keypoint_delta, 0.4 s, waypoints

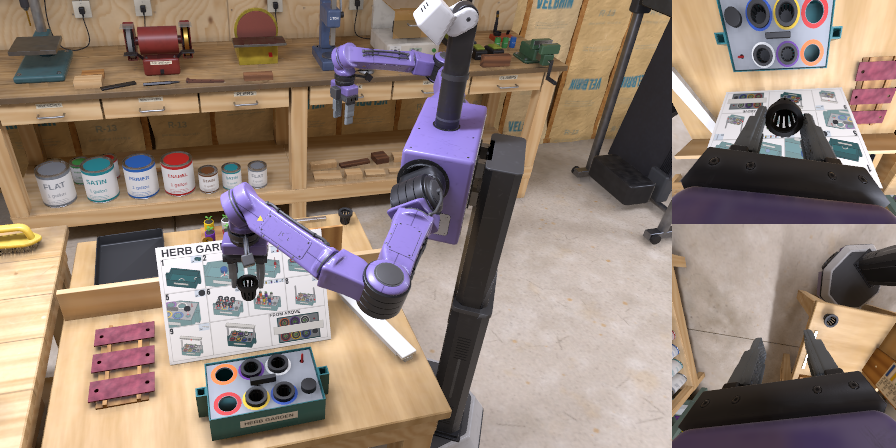R 58 840 1788, 0 100 0, 59 0 -81, 54. L -164 867 970, 0 100 1, -100 0 -2, 48. Base. Camera 1152, 2 59 81, 100 -4 0

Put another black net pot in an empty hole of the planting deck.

R500500500 L474588361506499485494499509 B500500500
